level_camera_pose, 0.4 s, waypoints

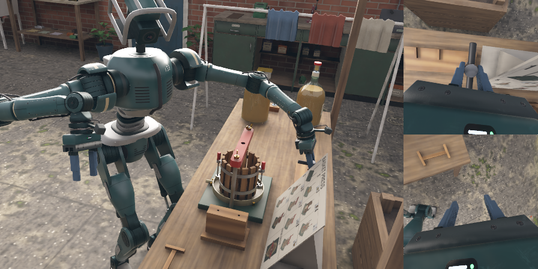R -312 592 850, 9 92 -38, -41 -32 -86, 60. L 482 741 1196, 33 94 -13, -42 1 -91, 27. Base. Camera 913, 2 46 89, 100 -5 0
R422648462509592462459468414060 L620685549533594487458501409027 B500500500

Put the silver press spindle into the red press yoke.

L612651547525594476428501431000
